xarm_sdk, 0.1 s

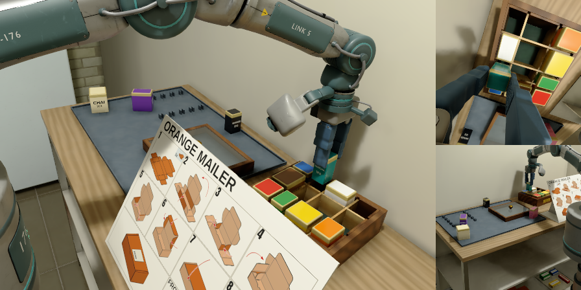R 788 -66 139, 0 0 -100, -97 -26 0, 36. Base. Camera 282 -563 565, 38 77 -51, 91 -42 4
arm.set_servo_cartesian([788.3, -65.5, 138.9, 179.8, 0.0, -74.8])
arm.set_gripper_position(344)
base.move(0.0, 0.0, 0.0)

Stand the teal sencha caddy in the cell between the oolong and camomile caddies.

arm.set_servo_cartesian([788.1, -65.8, 121.3, 179.9, 0.0, -74.8])
arm.set_gripper_position(3)
base.move(0.0, -0.2, 0.0)
